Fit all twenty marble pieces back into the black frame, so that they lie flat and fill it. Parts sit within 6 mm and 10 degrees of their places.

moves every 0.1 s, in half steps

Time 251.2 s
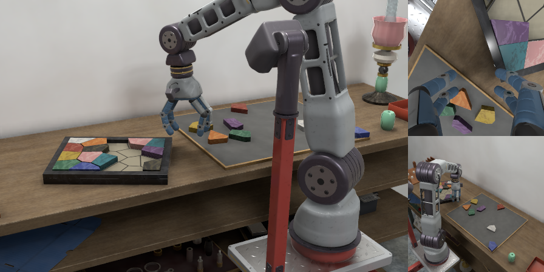C522 R492637602510599496407510536069t518458645i518543645m482543645r482458645e555537555

R549500598503490503500
R549500598503490503500
R547500597501490503500
R548500595503488503500
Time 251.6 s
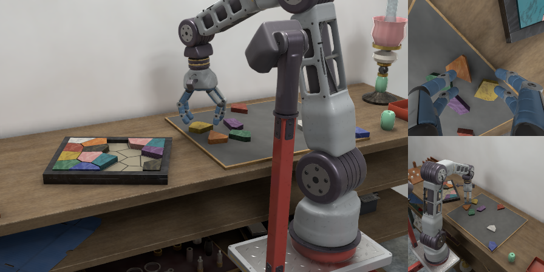C522 R502637622507600498405508529069t518458645i518543645m482543645r482458645e556538561

R548500595503488503500
R548500595503490503500
R547500597501490503500
R550500596501490503500
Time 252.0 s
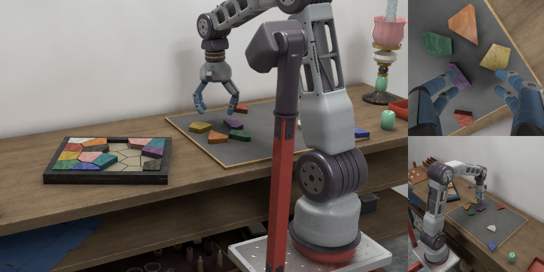C522 R511637640505600499403505522069t518458645i518543645m482543645r482458645e556541571

R550500596503490503500
R548500595503490503500
R547502597501490503500
R548506595501490503500
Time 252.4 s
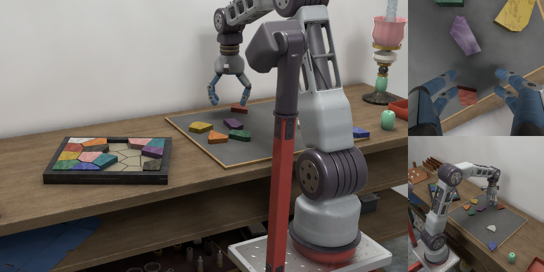C522 R523637664502600500401502513069t518458645i518543645m482543645r482458645e556545583

R542510582504490502500
R533514563504492502500
R520518541
R511520522500498500500
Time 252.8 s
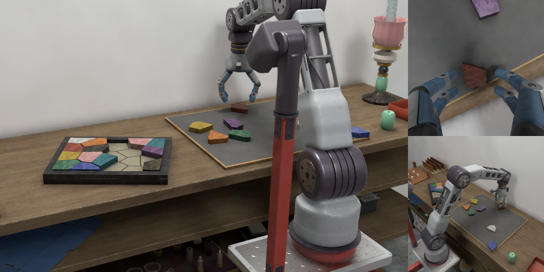C522 R530639678501600501400501508069t518458645i518543645m482543645r482458645e557550593

R501512507500498500500
hold
hold
hold
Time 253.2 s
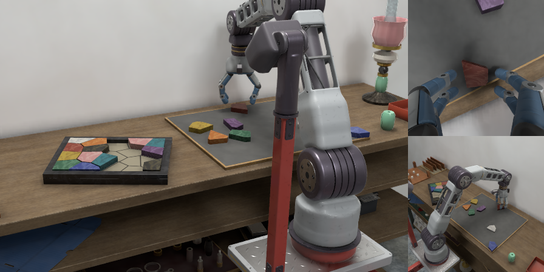C522 R530641679501600501400501507069t518458645i518543645m482543645r482458645e557551594

R501518498t500503495i500496495m500496495r500503495
R503536499501500503500t500505493i500495493m500495493r500505493
R503540499t500505493i500496493m500495493r500505493
R501532498t500503495i500496493m500496493r500504493
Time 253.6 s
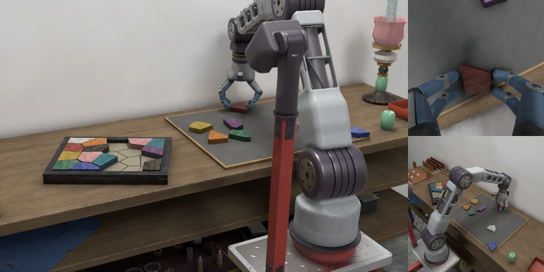C522 R530648679500600501400500507058t518463638i518537638m482537637r482464637e557551595

R500520500t500502496i500496493m500495493r500504493
R500508500i500495494m500495494r500504494
R500502500t500502498i500495497m500495497r500505497
Rt500503497i500495499m500496499r500505499
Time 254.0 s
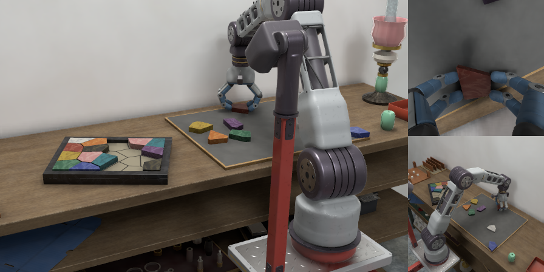C522 R530650679500600501400500507051t518465634i518532631m482530631r482469631e557552596

Rt500503498i500500499m500495500r500505500
Rt500500502m500499500r500501500
Rt500505500i500493498m500493497r500507497
Rt500511498i500485495m500486494r500513494
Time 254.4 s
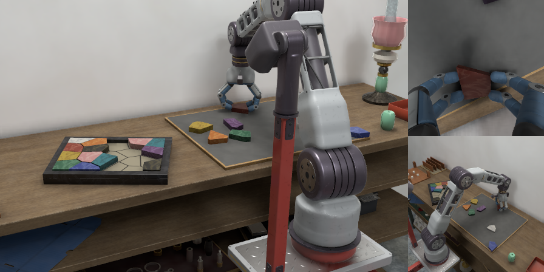C522 R530650679500600501400500507049t518466634i518531630m482529630r482471630e557552596

Rt500514495i500482493m500482492r500518492
Ri500483494
Rr500516494
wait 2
R500494500
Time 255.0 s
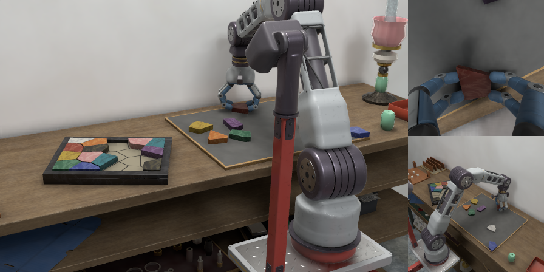C522 R530650679500600501400500507047t518467634i518530630m482529630r482472630e557552596

R500488500
R499474497500502500500
R495462491500506500500
R482458471500516500500
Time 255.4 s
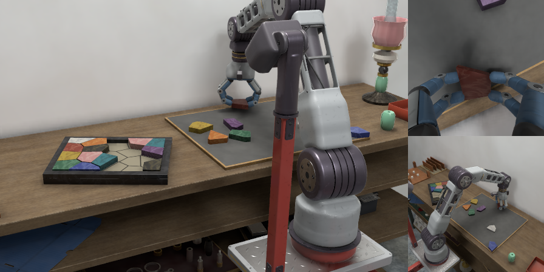C522 R530645678500600501400500509047t518467634i518530630m482529630r482472630e557550594

R465464447498524499500
R449474428498530499500
R443486417500536500500
R439494411500538500500
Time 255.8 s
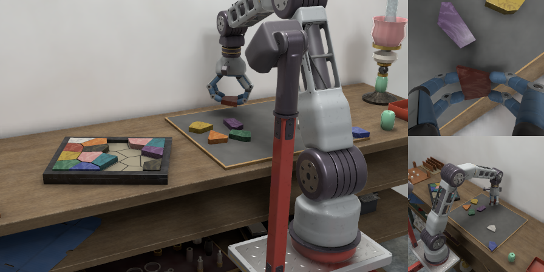C522 R520639664500600501405500531047t518467634i518530630m482529630r482472630e556545583

R440498409498536499500
R442500409497536501500
R441498411499536502500
R439498411500538500500
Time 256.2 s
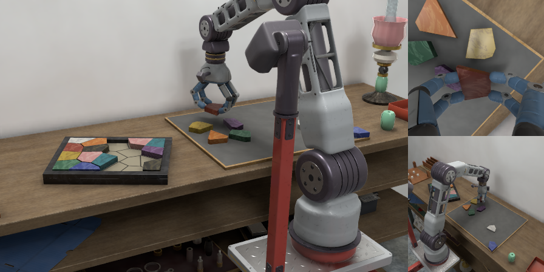C522 R509639647500600501415500552047t518467634i518530630m482529630r482472630e555541572

R440500409498538499500
R442500409497536501500
R441500411499536502500
R441498411499536502500
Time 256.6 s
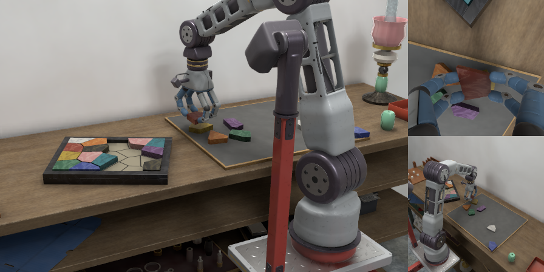C522 R495639625500600501435499576047t518467634i518530630m482529630r482472630e554539563

R442500409500538500500
R440500409500538500500
R440500409499536502500
R441500411497536501500
